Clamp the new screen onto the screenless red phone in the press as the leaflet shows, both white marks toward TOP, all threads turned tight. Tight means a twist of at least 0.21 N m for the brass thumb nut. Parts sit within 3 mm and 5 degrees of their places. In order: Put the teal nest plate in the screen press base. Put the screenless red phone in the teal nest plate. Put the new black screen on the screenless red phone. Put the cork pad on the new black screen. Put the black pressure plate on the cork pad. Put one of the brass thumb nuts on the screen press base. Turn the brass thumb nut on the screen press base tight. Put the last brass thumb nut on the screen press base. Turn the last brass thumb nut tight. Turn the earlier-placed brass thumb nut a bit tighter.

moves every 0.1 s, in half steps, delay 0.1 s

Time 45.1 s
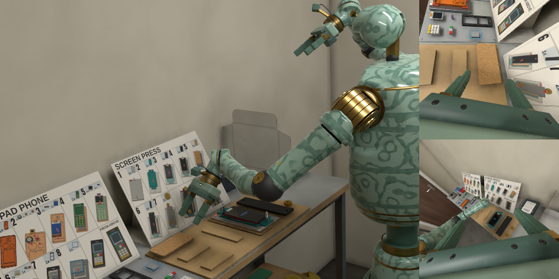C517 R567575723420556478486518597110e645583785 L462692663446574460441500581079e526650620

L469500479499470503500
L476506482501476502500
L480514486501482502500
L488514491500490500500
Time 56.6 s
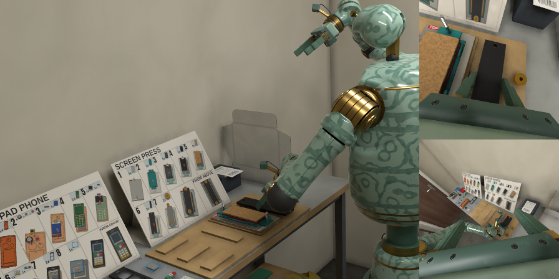C517 R567575723420556478486518597110e645583785 L528706713452578540564500577056e536659621

L500460500
L502442499
L494432490
L478430474
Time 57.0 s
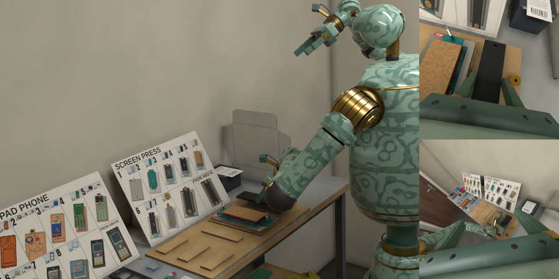C517 R567575723420556478486518597110e645583785 L528698713452578540564500577056e535658621

L463446456
L451474438
L447494431
L450498437
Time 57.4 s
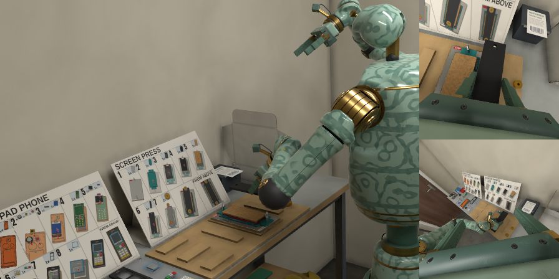C517 R567575723420556478486518597110e645583785 L521687704452578540564500577056e529653612

L458502448
L467508459
L480514473
L492520486
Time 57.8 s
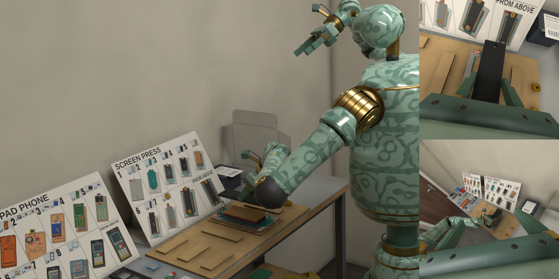C517 R567575723420556478486518597110e645583785 L511688692452578540564500577056e526646599

L500518496
hold
hold
hold
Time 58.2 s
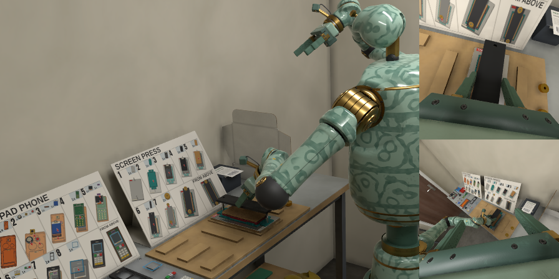C517 R567575723420556478486518597110e645583785 L510692691452578540564500577056e527646597

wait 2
L499500503
L496502505
L496504505501500502500
L496504505
